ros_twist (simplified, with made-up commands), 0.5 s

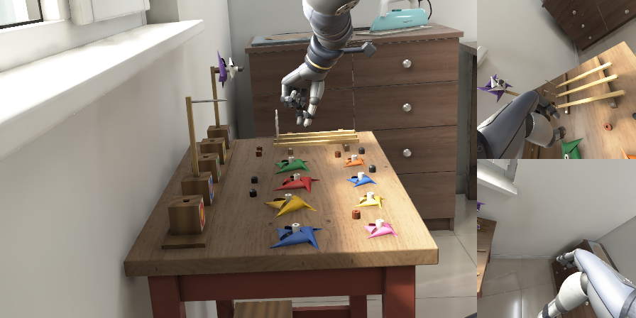R 545 -226 419, 0 0 -100, 100 0 0, 96, tips 15 -12 123, 21 106 124, 4 106 125, -13 107 122, -28 104 102. L 525 192 88, 7 20 -98, -89 45 2, 8, tips 15 -31 125, 15 -64 126, 6 -43 74, -10 -41 66, -21 -39 59. Base. Camera -214 1243 393, 64 -71 -29, -76 -65 -8

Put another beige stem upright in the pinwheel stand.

right_twist: {linear: {x: 0.000, y: 0.000, z: 0.000}, angular: {x: 0.00, y: 0.00, z: 0.00}}
right_gripper: {position: 0.096}
right_thumb: {thumb_x: 0.000, thumb_y: 0.000, thumb_z: 0.000}
right_index: {index_x: 0.000, index_y: 0.000, index_z: 0.000}
right_middle: {middle_x: 0.000, middle_y: 0.000, middle_z: 0.000}
right_ring: {ring_x: 0.000, ring_y: 0.000, ring_z: 0.000}
right_little: {little_x: 0.000, little_y: 0.000, little_z: 0.000}
left_twist: {linear: {x: 0.050, y: -0.156, z: -0.013}, angular: {x: -0.43, y: 0.34, z: -0.39}}
left_gripper: {position: 0.008}
left_thumb: {thumb_x: 0.000, thumb_y: 0.000, thumb_z: 0.000}
left_index: {index_x: 0.000, index_y: 0.000, index_z: 0.000}
left_middle: {middle_x: 0.000, middle_y: 0.000, middle_z: 0.000}
left_ring: {ring_x: 0.000, ring_y: 0.000, ring_z: 0.000}
left_little: {little_x: 0.000, little_y: 0.000, little_z: 0.000}
cmd_vel: {linear: {x: 0.000, y: 0.000}, angular: {z: 0.000}}
